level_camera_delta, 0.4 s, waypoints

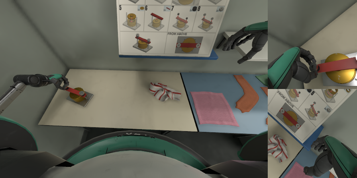R 394 236 325, -1 100 0, -14 0 99, 65, tips 15 7 124, 21 86 126, 4 86 125, -13 87 122, -28 89 109. L -471 536 378, -1 100 -1, -2 -1 -100, 21, tips 13 -29 124, 23 -65 125, 6 -65 125, -9 -40 59, -21 -40 53. Base. Head 2 55. Camera 1430, 0 83 55, 100 0 0

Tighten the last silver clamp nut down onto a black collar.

R501501500t500500500i500500500m500500500r500501500l500500500 L501499501500580499485t504484495i499509498m500508497r499499498l500499498 B500500500
